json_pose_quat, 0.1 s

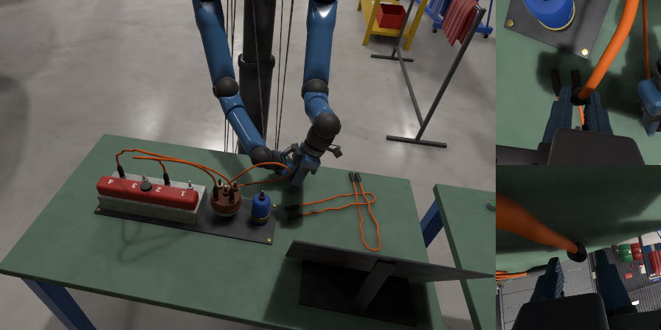R 452 161 26, -32 76 -57, -92 -38 0, 37. L 628 101 155, 3 -26 -96, -100 2 -4, 17. Base. Camera 1365 -100 930, -72 4 -70, 2 100 3
{"right": {"position": [0.452, 0.161, 0.026], "rotation": [0.255, -0.737, 0.492, 0.386], "gripper": 0.037}, "left": {"position": [0.628, 0.101, 0.155], "rotation": [0.082, 0.691, -0.710, 0.106], "gripper": 0.017}, "base": [0.000, 0.000, 0.000]}

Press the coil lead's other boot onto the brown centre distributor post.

{"right": {"position": [0.452, 0.158, 0.045], "rotation": [0.256, -0.737, 0.492, 0.385]}, "left": {"position": [0.627, 0.100, 0.156], "gripper": 0.000}}
